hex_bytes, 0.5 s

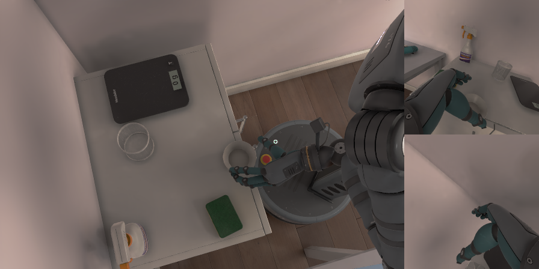R -56 619 525, -57 8 -82, -82 4 57, 96, tips 15 -12 123, 21 106 124, 4 106 125, -13 107 122, -28 104 102. L 107 898 197, -65 61 44, 64 13 76, 96, tips 15 11 123, 21 -104 125, 4 -105 125, -12 -105 122, -28 -100 104. Camera 985, -1 96 27, 100 1 0

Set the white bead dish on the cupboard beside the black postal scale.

80080080080080080000080080080080080080080080080080080080080080080074282C9FC800800800000800800800800800800800800800800800800800800800
